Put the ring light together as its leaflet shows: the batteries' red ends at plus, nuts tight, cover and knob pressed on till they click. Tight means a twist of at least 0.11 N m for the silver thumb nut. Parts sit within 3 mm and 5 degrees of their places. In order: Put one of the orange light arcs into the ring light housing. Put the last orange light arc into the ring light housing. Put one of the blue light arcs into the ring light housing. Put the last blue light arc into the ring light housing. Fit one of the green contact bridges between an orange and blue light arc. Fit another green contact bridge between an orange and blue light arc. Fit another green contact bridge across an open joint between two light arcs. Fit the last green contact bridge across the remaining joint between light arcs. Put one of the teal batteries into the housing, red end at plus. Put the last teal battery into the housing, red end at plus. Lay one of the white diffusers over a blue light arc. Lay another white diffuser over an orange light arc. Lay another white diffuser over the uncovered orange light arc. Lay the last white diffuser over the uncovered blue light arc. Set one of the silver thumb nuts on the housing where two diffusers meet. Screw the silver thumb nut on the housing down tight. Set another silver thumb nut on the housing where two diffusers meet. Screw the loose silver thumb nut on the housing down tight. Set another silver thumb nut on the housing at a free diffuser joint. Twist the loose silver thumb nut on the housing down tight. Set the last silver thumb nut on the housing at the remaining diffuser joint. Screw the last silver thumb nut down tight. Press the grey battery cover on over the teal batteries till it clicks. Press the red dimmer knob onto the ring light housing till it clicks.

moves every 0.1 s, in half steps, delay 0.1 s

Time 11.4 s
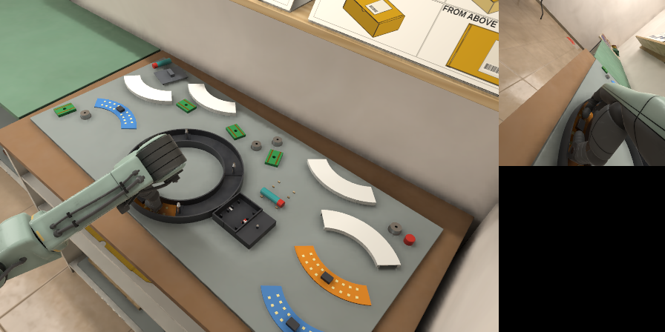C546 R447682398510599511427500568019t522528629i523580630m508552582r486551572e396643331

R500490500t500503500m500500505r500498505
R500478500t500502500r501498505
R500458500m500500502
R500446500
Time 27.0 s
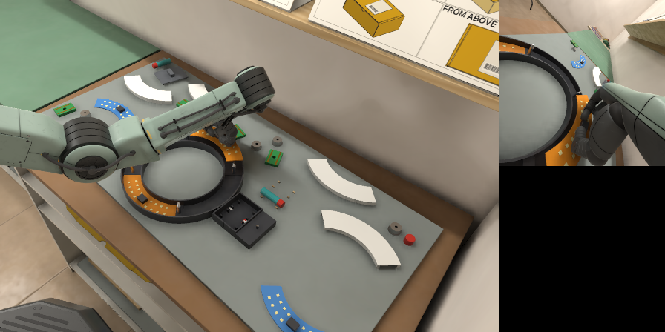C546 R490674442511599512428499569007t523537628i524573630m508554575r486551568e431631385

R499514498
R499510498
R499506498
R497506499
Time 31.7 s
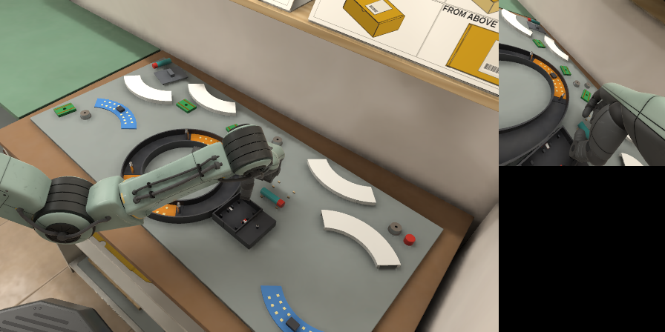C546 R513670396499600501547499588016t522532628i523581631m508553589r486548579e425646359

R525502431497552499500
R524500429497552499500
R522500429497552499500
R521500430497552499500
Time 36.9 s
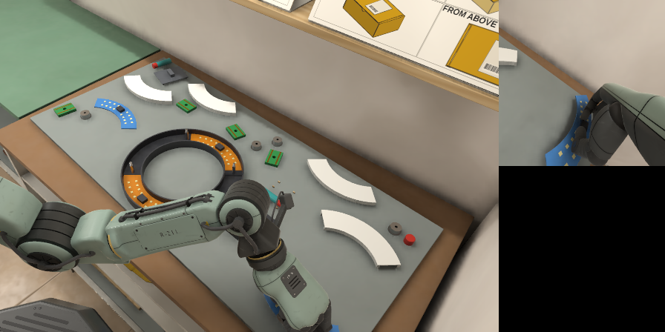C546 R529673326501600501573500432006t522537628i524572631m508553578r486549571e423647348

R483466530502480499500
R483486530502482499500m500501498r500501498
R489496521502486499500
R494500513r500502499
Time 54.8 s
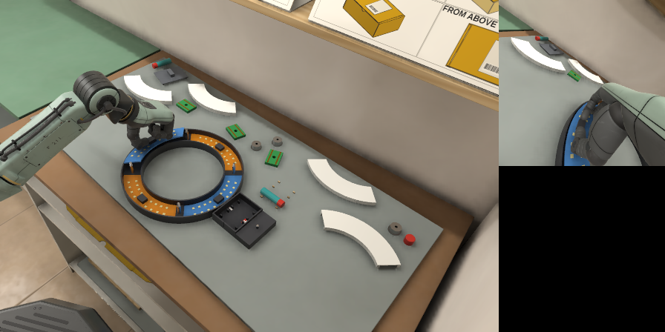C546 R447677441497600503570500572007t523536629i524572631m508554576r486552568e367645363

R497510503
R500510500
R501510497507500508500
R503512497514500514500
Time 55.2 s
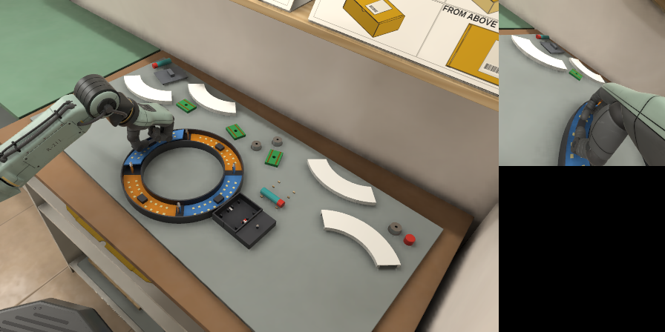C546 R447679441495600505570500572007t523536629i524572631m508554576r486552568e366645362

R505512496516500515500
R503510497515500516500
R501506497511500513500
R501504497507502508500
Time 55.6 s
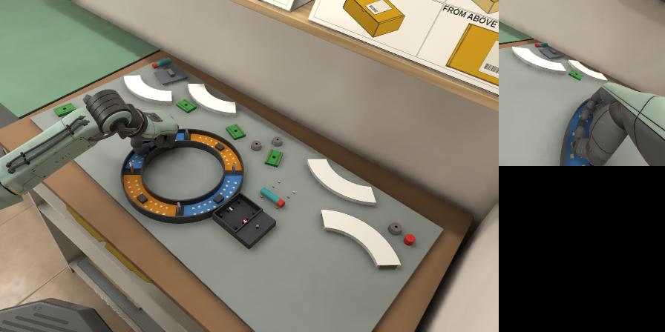C546 R447682441484597516570500572007t523536629i524572631m508554576r486552568e368645362

R502502499
hold
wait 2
Rt501505498i501495498
Rt501500500i500499500
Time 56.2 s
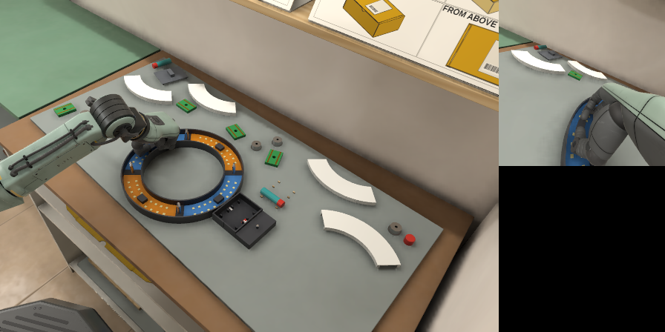C546 R447682441483597517570500571007t523536629i525572631m508554576r486552568e368645361

Rt500499500i500501500
hold
Rt500498500i500501500
Rt500498500i500502500
Rt499495500i499505500m500500501r500500501
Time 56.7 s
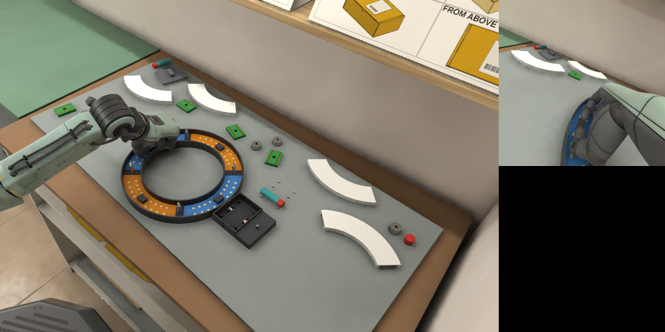C546 R447682441483597517570500571010t523534629i524574631m508554576r486552568e368645361

Rt500492501i499510499m500499506r500498505
Rt499491501i498511499m500498509r500499506
Rt498491503i498511499m500499509r500499506
Rt496491507i498510505m500500507r500499506
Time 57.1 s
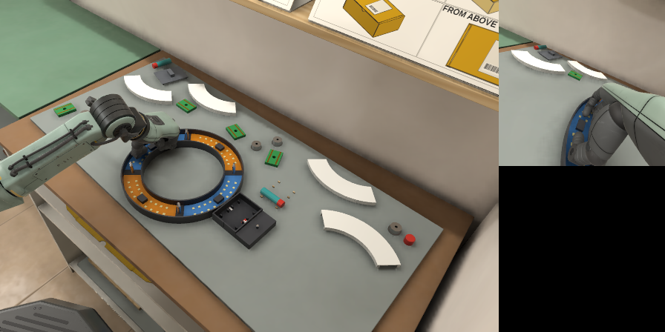C546 R447682441483597517570500571026t522524631i522586630m508552585r486551574e368645361

Rt497495505r500498505
Rr500498504
Rt499495502m500500501r500499502
R497502499t498495502
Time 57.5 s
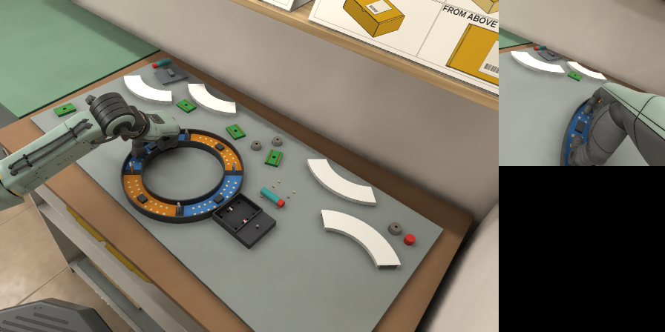C546 R447681441483597517570500571031t521522634i521593635m508552589r486548580e368645362

R497494499t497495502
R494476500t497495501
R487452505t501498500
R467448519497500497500t503502498
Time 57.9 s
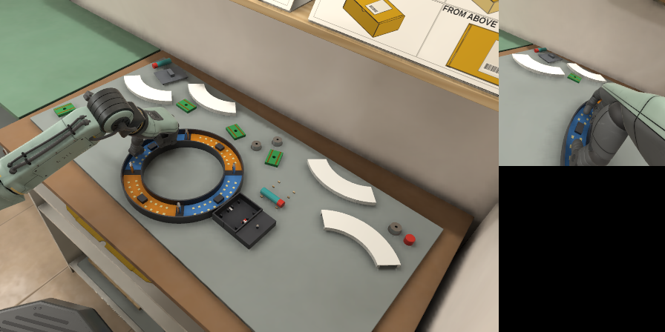C546 R446675442483597517570500571037t518517636i521593635m508552589r486548580e368645362

R436464535494502496500
R415482547493504494500
R406492551493504494500t500501499
R404498551493504494500
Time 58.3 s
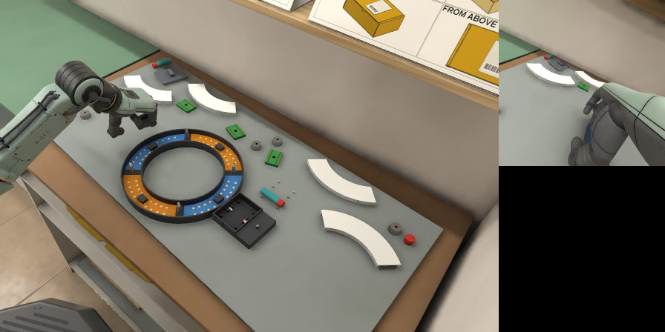C546 R429670451488598513572500569034t521519634i521593635m508552589r486548580e362646361

R406500551493504494500
R408500550494502496500
R407500553494502496500
R405500553493504494500
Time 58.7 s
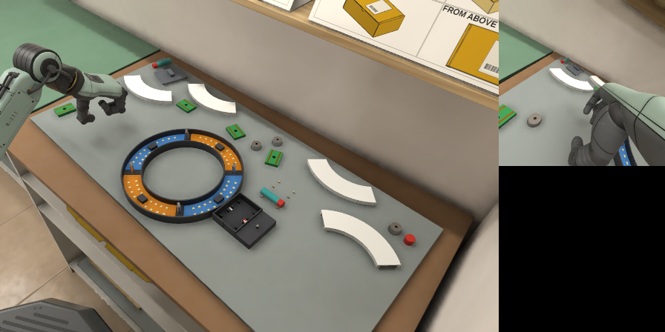C546 R408670462493599508574500567033t521520634i521593635m508552589r486548580e358646362

R403500554493504494500
R403500554493504494500
R404502551492502497500
R420512543493502498500
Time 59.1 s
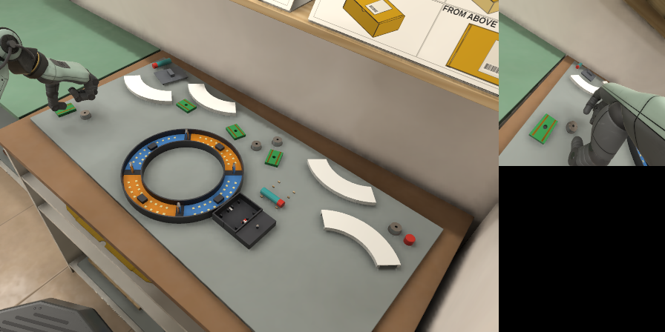C546 R387670473499600502577500564033t521520634i521593635m508552589r486548580e356645370

R444520532495502498500
R470526516
R489528506
R498522501
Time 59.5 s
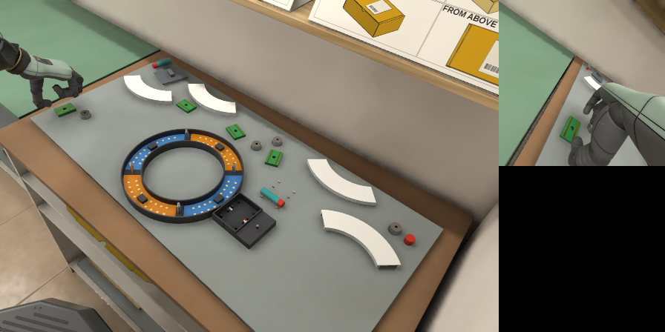C546 R378676478500600500577500564033t521520634i521593635m508552589r486548580e354645374

R500510500
hold
hold
hold
hold
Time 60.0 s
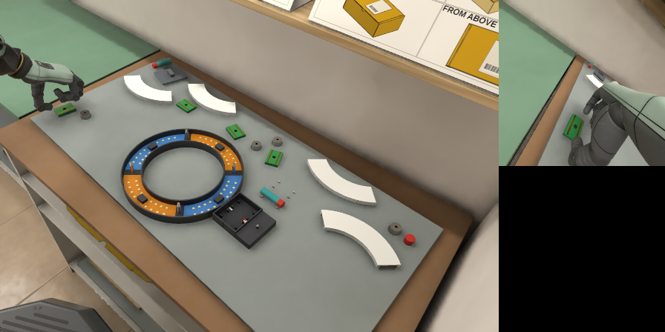C546 R378677478500600500577500564033t521520634i521593635m508552589r486548580e354645373

R500502500
R500508500
R500518500
R501526502
R500530500
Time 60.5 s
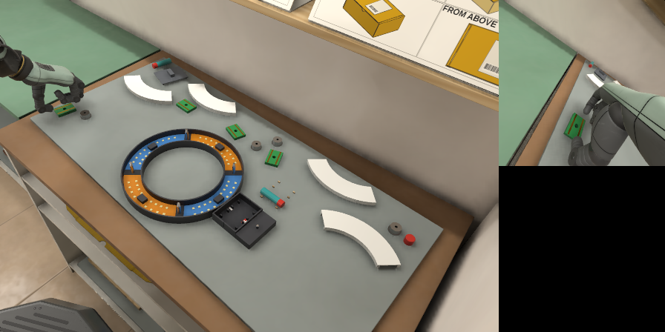C546 R378680478500600500577500564033t521520634i521593635m508552589r486548580e354645372

R500522500
R500510500
R500508500
hold
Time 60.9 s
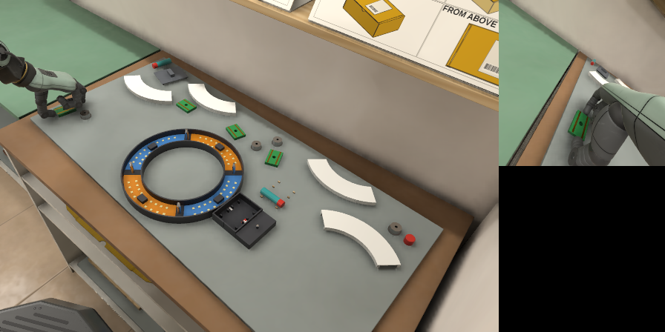C546 R378683478500600500577500564033t521520633i521592635m508552589r486548580e354645372

Ri499501500
hold
R499506498
Rt500500501
Rt501502497i501498497
Rt501505495i501495496
Ri501495497
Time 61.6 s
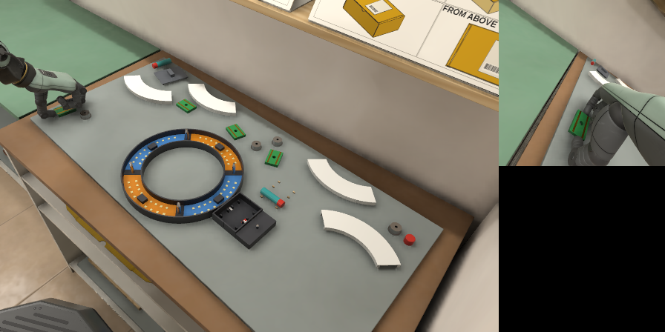C546 R378684478500600500577500564031t521521632i521591633m508552589r486548580e354645371

Rt500500501i500500501
Rt499501502i500497500m500500499r500500499
Rt500505501i501493499m500500496r500500496
R500500500t500509499i501491497
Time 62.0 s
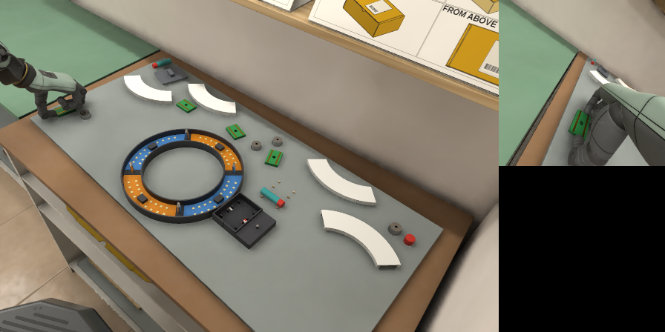C546 R378684478500600500577500564029t521523631i522589632m508552588r486548578e354645371

R500492500t501509499m500500496r500500496
R502478499t501509498i501492497m500500496r500500497
R506454493500498500500m500500496r500500497
R515436484500494500500m500500496r500501497
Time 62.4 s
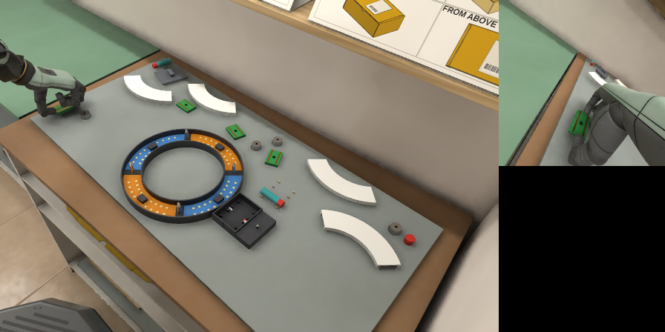C546 R379678477500600500577500564028t521523632i522588631m508553582r486548573e354645372

R538440464500484500500m500500496r500501497
R558456444500474500500
R569478433500470500500m500501497r500501497
R572494430500470500500
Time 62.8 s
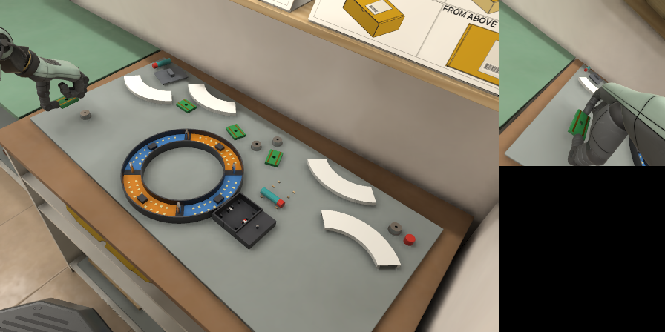C546 R390669466500600501564500577028t521523632i522588631m508553578r486550570e356646364

R568500431499472498500
R563500435499472498500m500501499r500502499
R562500438498472501500
R564502437498474501500
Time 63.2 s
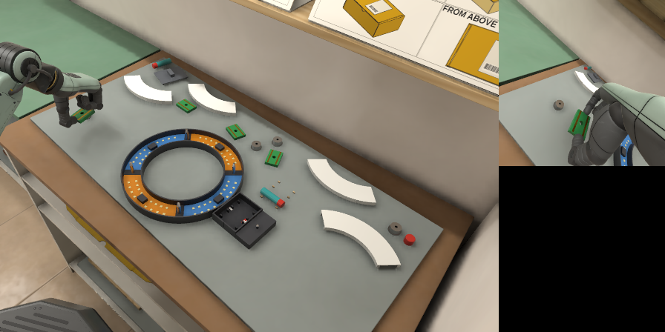C546 R403668453500600501548500588028t521523632i522588631m508554576r486551568e355647356

R564502437499474498500
R564500437499472498500
R566500437497472499500
R568500436497472499500
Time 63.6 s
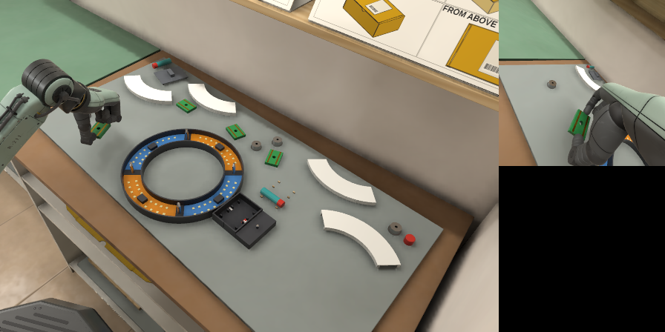C546 R419668437500600501525499597029t521523632i522588631m508554576r486552568e357647356

R571500433498470501500
R572500430498470501500
R563502440497474499500
R549504454497480499500
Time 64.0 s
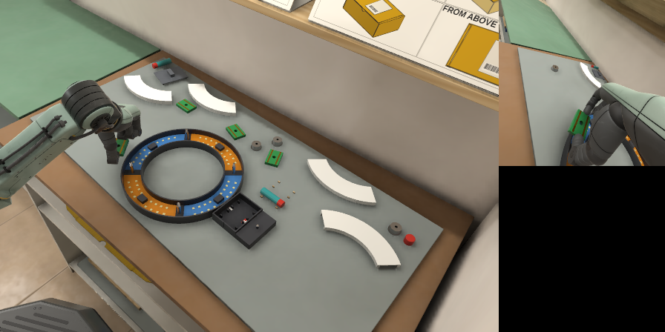C546 R434669423500600501503499600029t521523632i522588631m508554576r486552568e367646358

R528508472498488501500
R512510487498494501500
R505508496
R502506499
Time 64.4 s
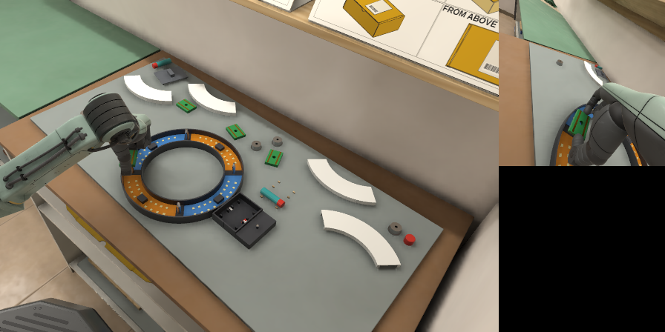C546 R439670419500600501497499600029t521523632i522588631m508554576r486552568e370645359

hold
hold
hold
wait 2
R501504502496502500500
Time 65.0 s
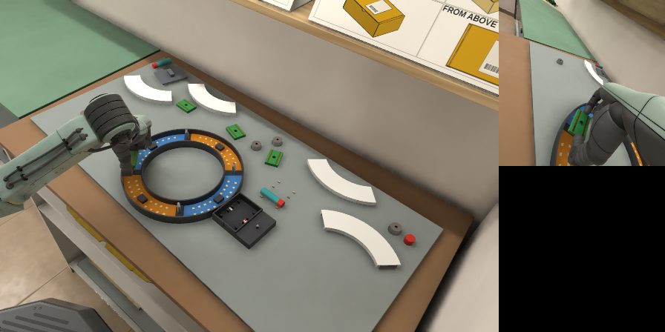C546 R439671419500600500497500600029t521523632i522588631m508554576r486552568e370645359

R501510502494502500500
R501514502496500500500
R500516500
R499524498
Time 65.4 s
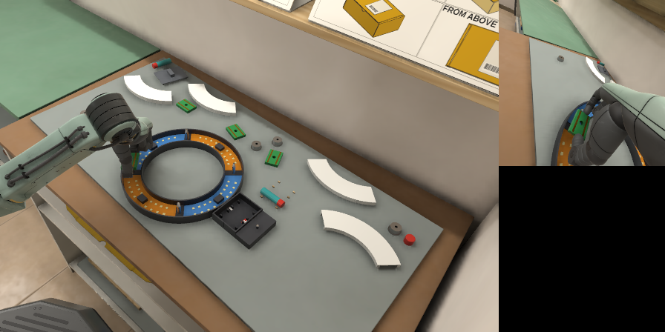C546 R439674419500600497498503600029t521523632i522588631m508554576r486552568e370645359

R500530500t501509497i501493499
R500530500
R498526501
R500518500
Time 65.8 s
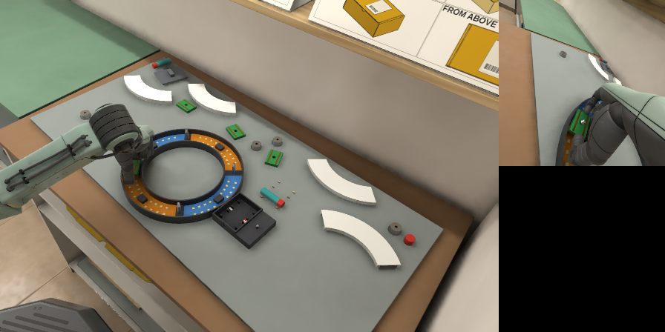C546 R439680419500600497498503600028t522524631i522589632m508554576r486552568e368645358

R500510500
hold
hold
hold
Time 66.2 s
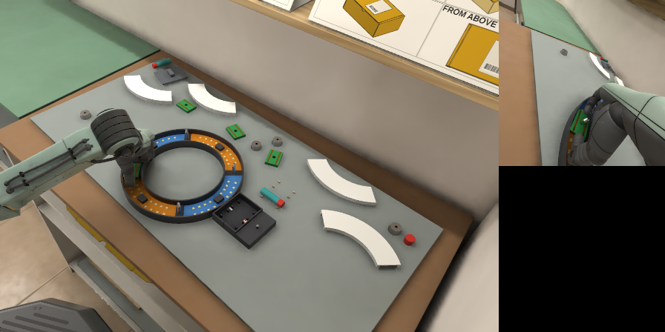C546 R439682419500600497498503600028t522524631i522589632m508554576r486552568e368646358

Rt500504499i500496499
R500498500t500499500i500499500
Rt500500501i500500501
R500496500t499500502i500501502
Ri500501503
R500496500t499500502
